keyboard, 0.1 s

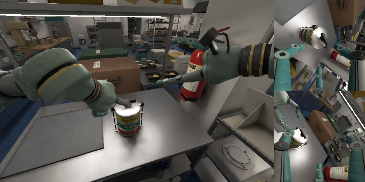R 123 120 315, -60 36 72, 67 -27 69, 142, tips 0 -82 147, 71 41 147, -71 41 147. L -85 255 313, 19 75 63, -27 -58 77, 90, tips 0 53 147, 46 -27 146, -46 -27 147. Base. Camera 571, 0 55 84, 100 0 0

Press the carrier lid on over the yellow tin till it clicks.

-
